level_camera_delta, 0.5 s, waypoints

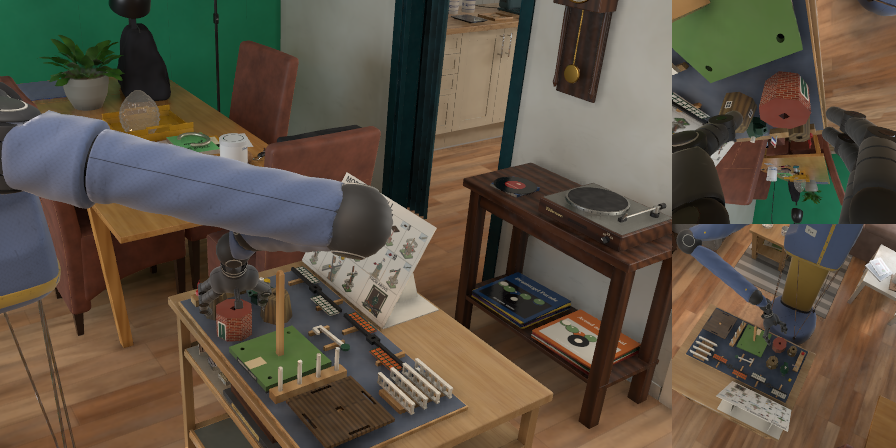R -210 1001 1579, -8 84 53, -98 2 -18, 110, tips 0 -67 177, 15 65 178, -15 65 178. Base. Camera 1126, 2 44 90, 100 -4 0

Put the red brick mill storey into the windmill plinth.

R493558536505505503501i500500500m500500500 B500500500
